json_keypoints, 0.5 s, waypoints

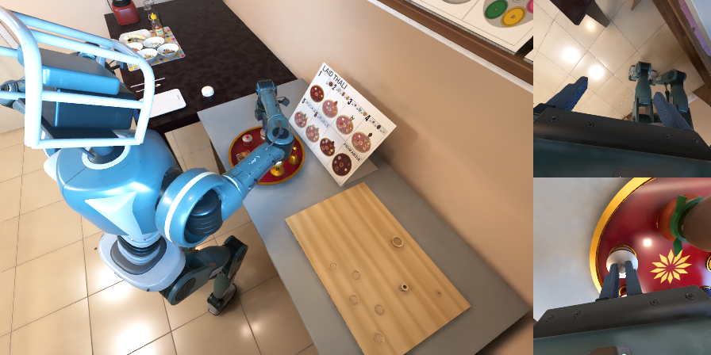R 588 -65 54, 1 0 -100, -53 -85 -1, 12. L 246 329 238, 0 0 -100, 0 -100 0, 110. Base. Camera -94 -498 848, 48 31 -82, 52 -85 -1
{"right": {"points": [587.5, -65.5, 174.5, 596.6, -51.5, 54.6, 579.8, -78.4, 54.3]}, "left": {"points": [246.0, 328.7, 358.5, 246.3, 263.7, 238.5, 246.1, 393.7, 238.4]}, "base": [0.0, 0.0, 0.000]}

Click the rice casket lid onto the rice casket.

{"right": {"points": [588.3, -65.5, 173.0, 593.7, -56.4, 53.1, 583.1, -73.4, 53.0]}, "left": {"points": [247.1, 328.7, 358.1, 247.3, 263.7, 238.1, 247.1, 393.7, 238.1]}, "base": [0.1, -0.2, 0.000]}
